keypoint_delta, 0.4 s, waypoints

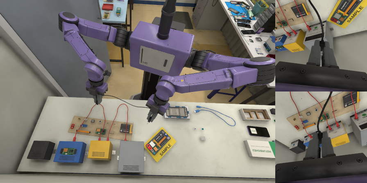R -186 659 334, -10 95 -28, 94 0 -33, 11. L 97 658 240, -22 92 -33, 83 0 -56, 11. Base. Camera 931, 4 86 51, 100 -4 0

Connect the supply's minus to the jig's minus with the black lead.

R501500500511500496490500503 L501500500492500507510500495 B500500488
